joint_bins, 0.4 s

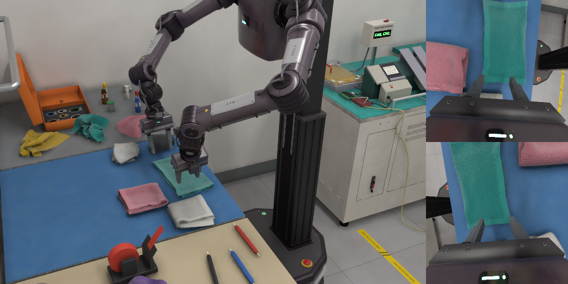R joints 57 24 -84 73 -66 -15 42, 466 -50 852, -6 21 -98, 100 0 -6, 57. L joints 52 46 -82 83 -58 -2 30, 448 162 852, -6 -37 -93, -100 0 6, 56. Torso joints 863. Base. Camera 909 1388 1744, -36 -79 -50, -91 42 -1

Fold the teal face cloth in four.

125 175 137 188 140 116 128 131 126 135 144 147 117 119 188 123 128 128 128 128
